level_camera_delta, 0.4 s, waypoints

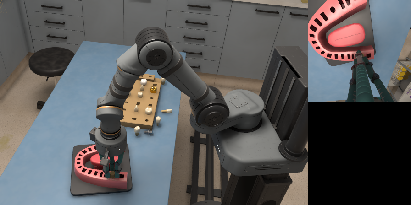R -98 949 740, 0 100 0, 81 1 59, 23. Base. Camera 1869, 3 64 77, 100 -5 0

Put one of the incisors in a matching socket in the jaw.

R500496500501500500511
